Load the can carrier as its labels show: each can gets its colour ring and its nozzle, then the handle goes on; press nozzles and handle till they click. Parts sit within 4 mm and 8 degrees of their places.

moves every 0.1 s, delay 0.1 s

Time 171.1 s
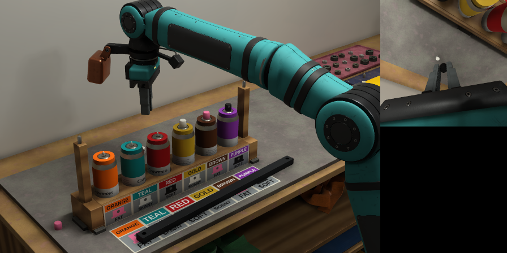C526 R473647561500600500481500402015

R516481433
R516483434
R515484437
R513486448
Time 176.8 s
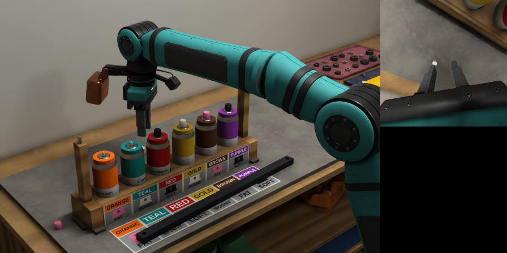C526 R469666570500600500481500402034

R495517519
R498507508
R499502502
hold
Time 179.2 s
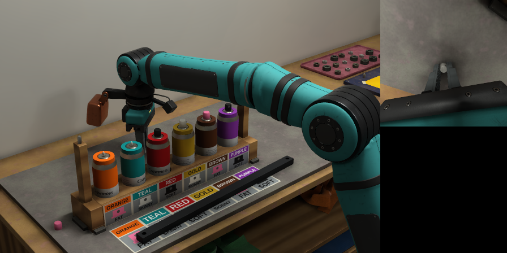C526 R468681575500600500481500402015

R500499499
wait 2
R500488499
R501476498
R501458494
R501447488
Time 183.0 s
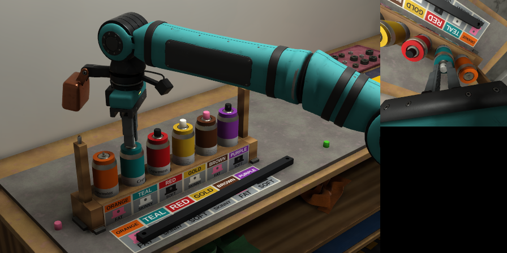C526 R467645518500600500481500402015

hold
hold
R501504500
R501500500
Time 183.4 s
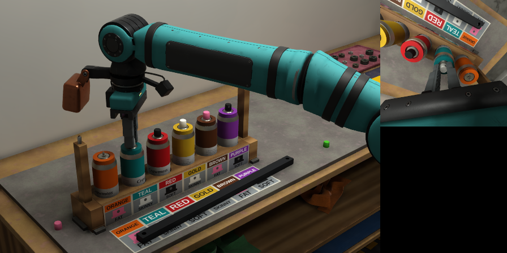C526 R467645518500600500481500402015

R501499500
hold
hold
R501499499500500500515
hold
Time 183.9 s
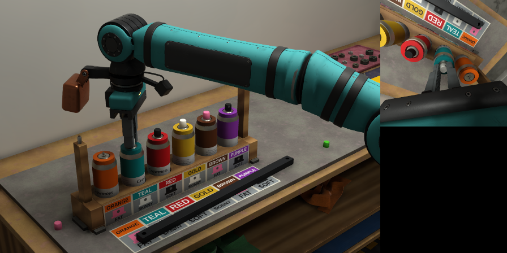C526 R467645518500600500481500402015

hold
hold
R502497500
R501489500
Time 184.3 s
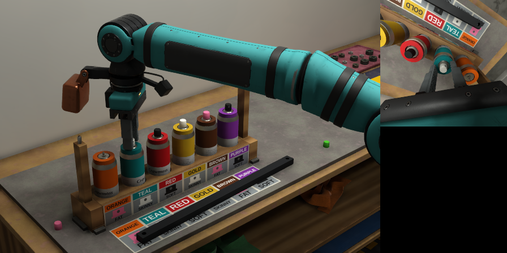C526 R467645518500600500481500402030

R499479500
R488472501500500499500
R475470502500500498500
R458476501499500496500
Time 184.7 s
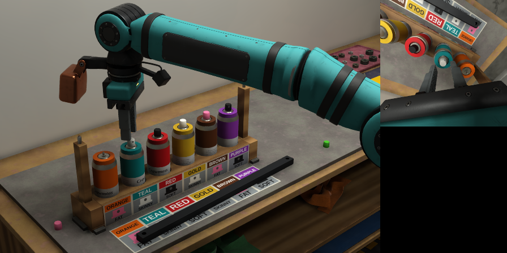C526 R464637518501600500481500402030

R447483498499500495504
R442491489499500494500
R442497478499500493500
R449505466499500493500
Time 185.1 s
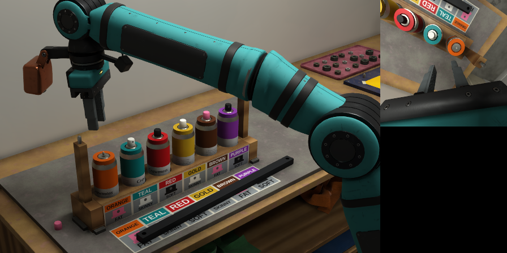C526 R445633516507600499481500402034

R457514458499500493500
R468526454499500494500
R477535455499500496500
R486547462499500497500
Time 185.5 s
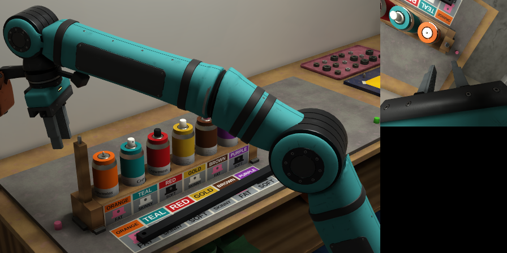C526 R432641501515599498481501402034

R492553470499500498500
R497559482
R499558490
R501549496
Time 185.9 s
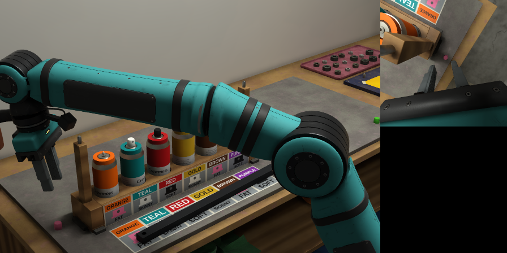C526 R430660493517598497481501402034

R501536499
R501520500
hold
hold
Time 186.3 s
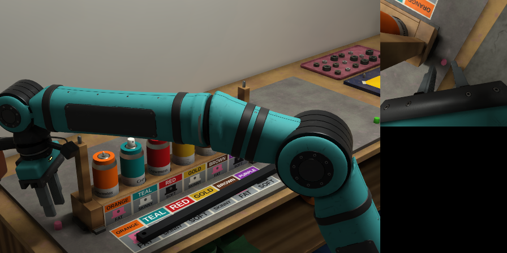C526 R429670493517598497481500402034

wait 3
R502498501
R502498502
hold
hold
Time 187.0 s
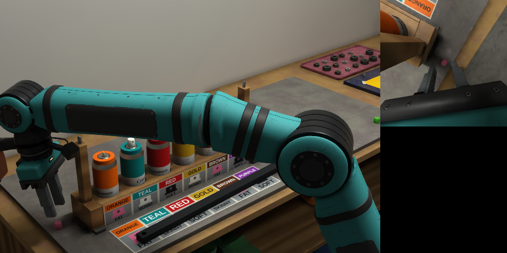C526 R430670493517599497481500402034

hold
R502509500
R502520500
R502524500
R501521500
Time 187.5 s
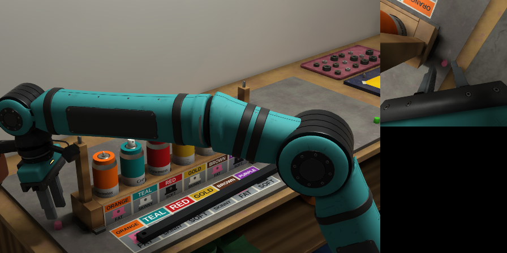C526 R430674493517599497481500402034

R501515500
R501511500
R501507500
hold
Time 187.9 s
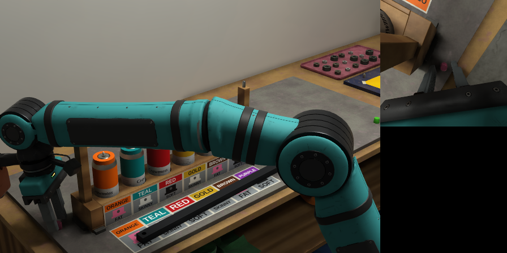C526 R430680493517599497481500402034

hold
R501498500500500500466
hold
hold
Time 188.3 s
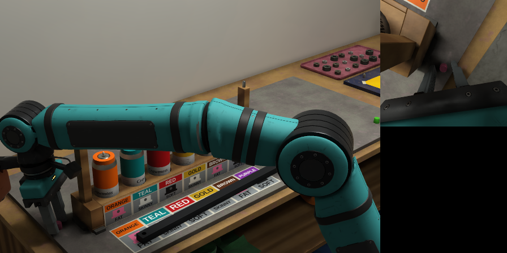C526 R430681493517598497481500402021

hold
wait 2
R502489501
R502477501
R502459501
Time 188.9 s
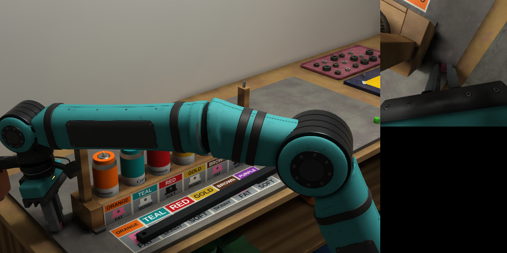C526 R430679493517598497481500402014

R502445500
R501436500
R502432500
R502432501500500500500
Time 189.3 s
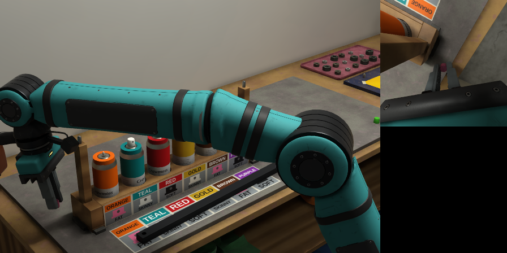C526 R430661493517599497481500402014

R504432502500500502500
R509433505501499505500
R516435508501497508500
R526442513501495507500
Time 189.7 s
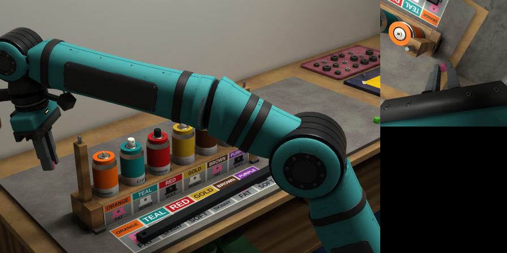C526 R431639494514599498482500402014

R534454519501493505500
R543474524500492501500
R549492528500491499500
R546514526500491495500
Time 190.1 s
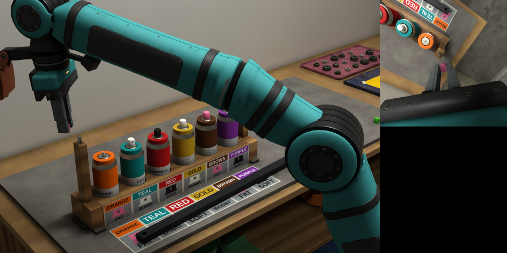C526 R442625500508600499490500400014

R537530521500493492500
R523535512500495492500
R512531506
R506518502500499498500
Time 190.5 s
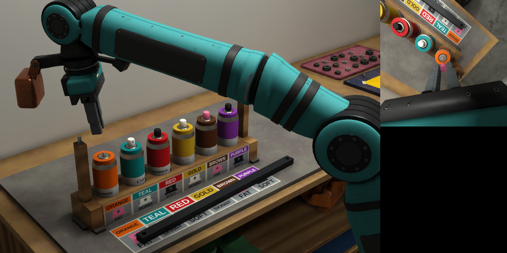C526 R454634507516599500498500400014

R503508500
hold
hold
hold
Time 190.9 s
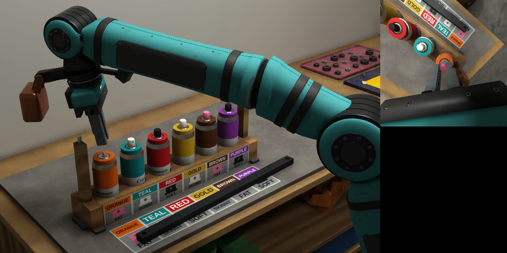C526 R454638507517598500499500400014

R501505500
R500511500
R500514500
R501513500
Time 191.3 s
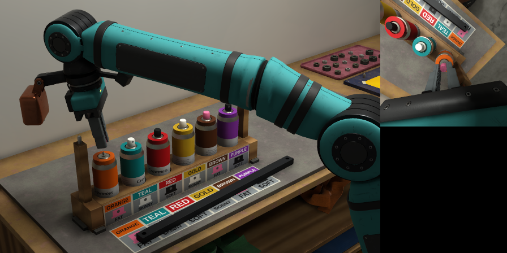C526 R454642507517598500499500400014

R502510500
R502508500
hold
hold
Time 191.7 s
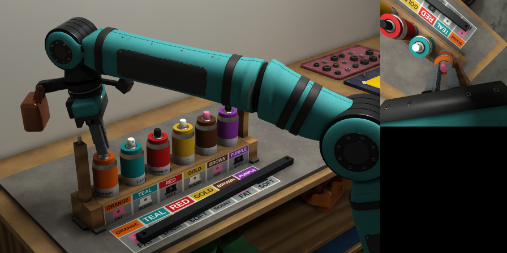C526 R454643507517599500499500400014

hold
R501507500
R501510500
R501512500
R501513500
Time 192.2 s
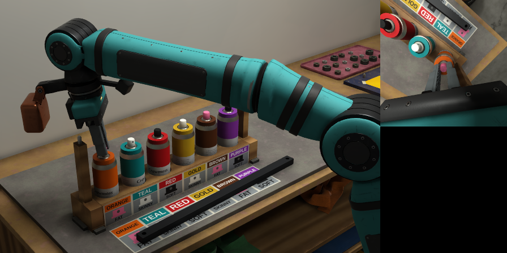C526 R454644507517599500499500400014

hold
R501509500
R501504500
R501500500
R501499500
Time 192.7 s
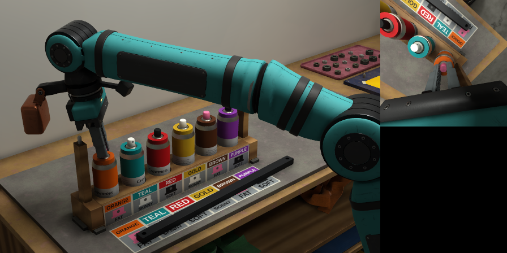C526 R454645507517599500499500400014

hold
hold
R502499500
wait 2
R501499500500500500516
hold
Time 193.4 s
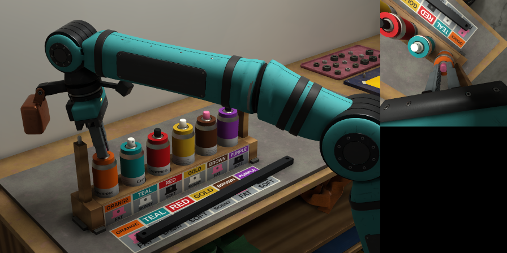C526 R454645507517599500499500400018

hold
hold
R502493500
R502483500
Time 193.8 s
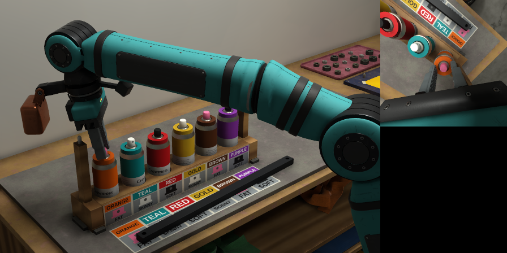C526 R454644507517598500499500400030

R508474501500498501500
R518470504500494501500
R534476507500489502503
R549487511500484504500
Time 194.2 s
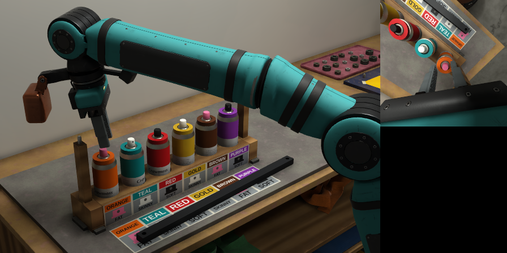C526 R459636508516599501504500400033

R560501513499480505510
R565511514499479505500
R565517514499478505508
R564521514499479505500
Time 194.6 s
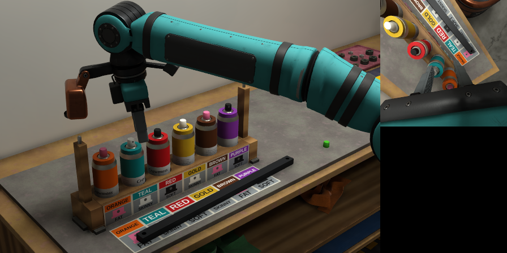C526 R479638513510599503528500404051

R563523513499479505500
R561526513498480504500
R559530512498480504500
R556536512498481503500
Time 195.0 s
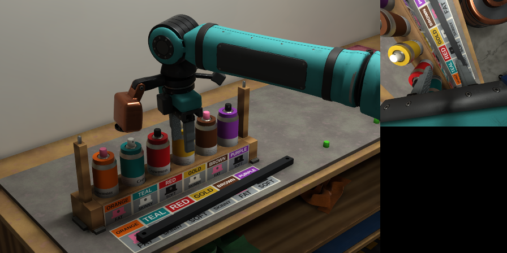C526 R500648517504600502551500414051

R550542510498483503500
R542548508498486502500
R531548506499490502500
R519541504
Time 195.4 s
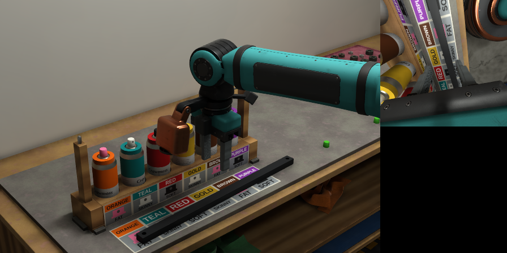C526 R516665521500600500566500425051

R509527501
R504514500500499500500
hold
R501500499
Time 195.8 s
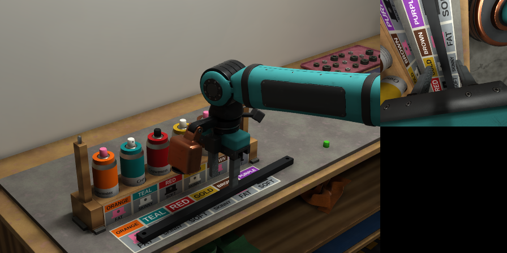C526 R517671521500600500567500426051

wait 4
R500499499
hold
hold
hold
R501510499
R501520499
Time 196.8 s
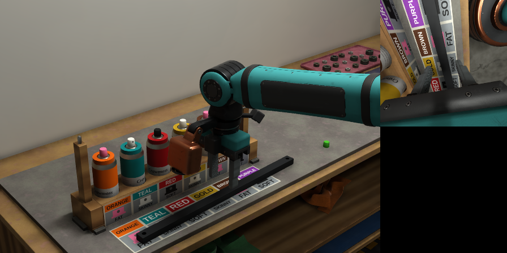C526 R517671521500600500567500426051

R501525499
R500521499
R501516499
R501512499
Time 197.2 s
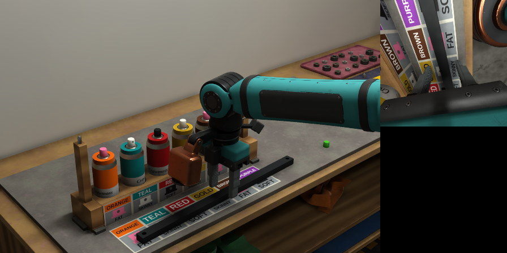C526 R517679521500600500567500426051

hold
hold
hold
R500499500500500500460
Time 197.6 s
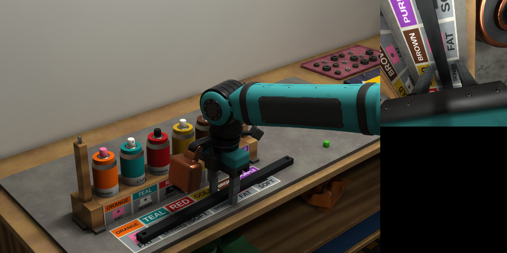C526 R517681521500600500567500426051

R500499500500500500460
R500499500500500500461
hold
hold
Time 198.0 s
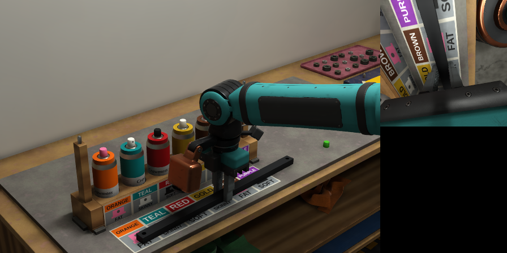C526 R517681521500600500567500426021

R501499499
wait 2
R501489500
R500477500
R496459501
R492446503500501500500
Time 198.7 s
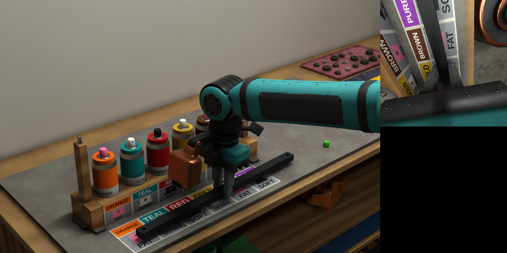C526 R517675521500600500567500426021

R486437506
R482435509
R477436510500501500500
R473438512
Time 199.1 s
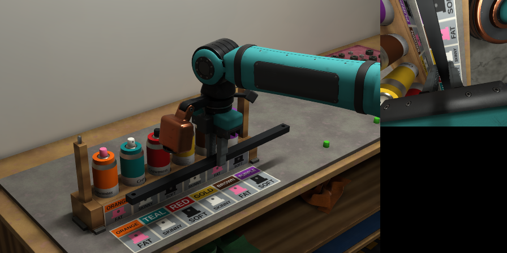C526 R511654524500600500566500425021

R470440513500502500500
R468442515
R466444516500502500500
R464447517
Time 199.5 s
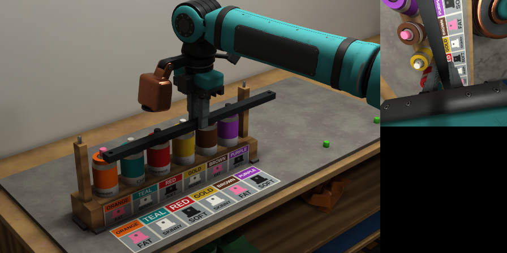C526 R499632530500600500565500424021

R465458516500502500500
R469472514
R478492510
R487506506
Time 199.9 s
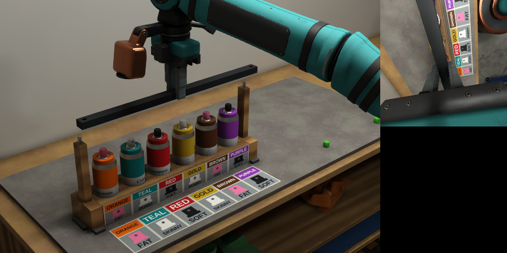C526 R489623534500600500563500423021

R495509502
hold
R500501499
hold
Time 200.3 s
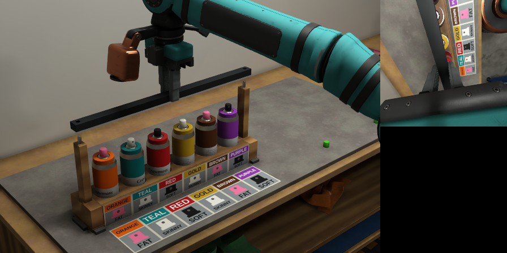C526 R488626535500600500563500423021

hold
R501504499
R501508499
R501512499
R501512500
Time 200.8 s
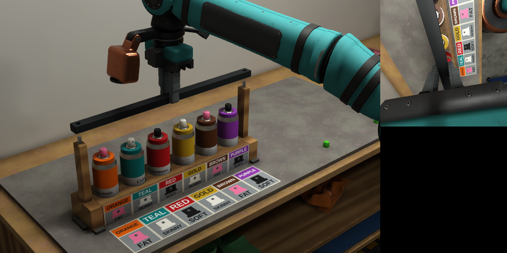C526 R488628535500600500563500423021

R500512500
R501511499
R501508499
R501504499
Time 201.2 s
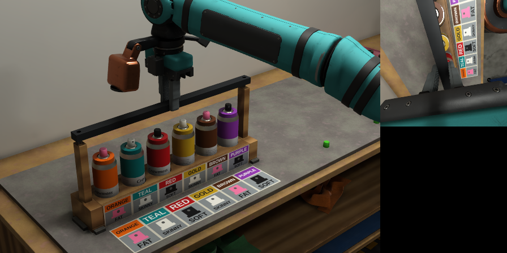C526 R488633535500600500563500423021

hold
hold
R501503499
R501507499
R501511499
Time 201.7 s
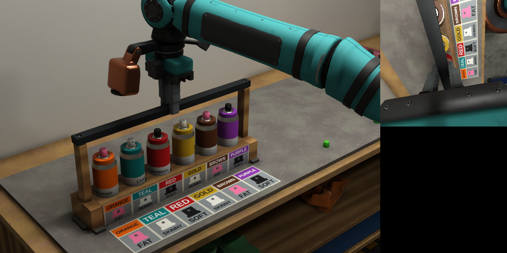C526 R488634535500600500563500423021

R500514500
R500514500
hold
R501508500
R501503500
R501500500
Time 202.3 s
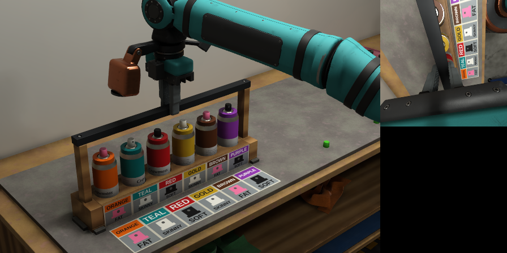C526 R488634535500600500563500423021

R501497499
R501496499
hold
R501496499
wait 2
R501496499500501500523
hold
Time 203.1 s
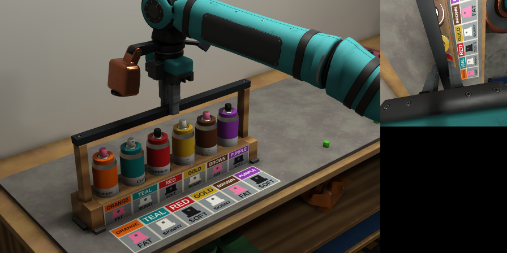C526 R488634535500600500563500423027

hold
hold
R501494500
R501483500
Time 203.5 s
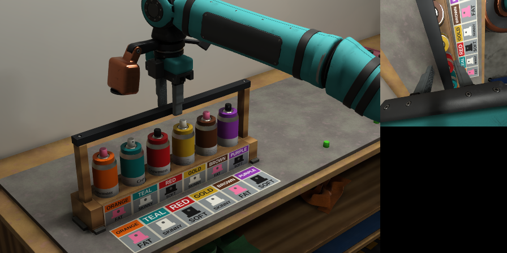C526 R488632535500600500563500422044

R503469499500500500516
R506457498
R514452496500500500518
R524454494
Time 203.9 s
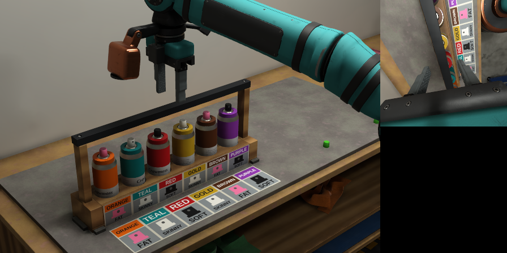C526 R489621534500600500563500422070

R530463492
R531474492
R523485494
R513494497
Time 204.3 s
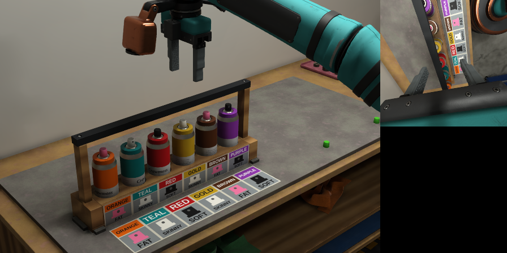C526 R499610532499600500563500422070

hold
hold
hold
hold
